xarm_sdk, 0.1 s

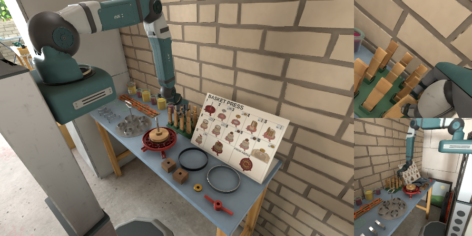R 573 15 953, 1 9 -100, 99 -13 0, 0, tips 15 35 124, 16 56 125, 7 44 72. Base. Camera -139 -568 1535, 63 55 -55, 62 -78 -7
arm.set_servo_cartesian([573.2, 14.7, 952.9, -179.9, -5.3, 82.4])
arm.set_gripper_position(0)
arm.move_thumb(15.2, 35.4, 123.9)
arm.move_index(16.0, 56.2, 125.5)
arm.move_middle(6.5, 43.9, 72.4)
base.move(0.0, 0.0, 0.0)

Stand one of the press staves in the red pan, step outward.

arm.set_servo_cartesian([569.7, 17.0, 981.9, -178.1, -2.3, 86.7])
arm.move_thumb(15.3, 36.9, 123.5)
arm.move_index(16.1, 54.9, 124.6)
arm.move_middle(6.5, 43.9, 71.7)
